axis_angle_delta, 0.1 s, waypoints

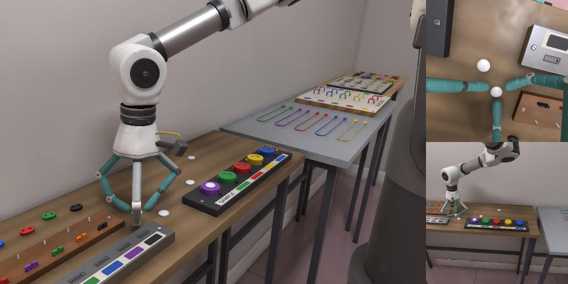R 451 -74 -20, 1 3 -100, 27 96 3, 30, tips 0 -21 167, 18 10 168, -19 10 168. Base. Camera 21 338 374, 51 -78 -35, -82 -56 6

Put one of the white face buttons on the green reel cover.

position: 0.0 0.0 0.0; gripper: 1.7; thumb: 0.0 0.7 0.0; index: -0.7 -0.3 0.0; middle: 0.6 -0.4 0.0
base: 0.0 -0.1 0.0
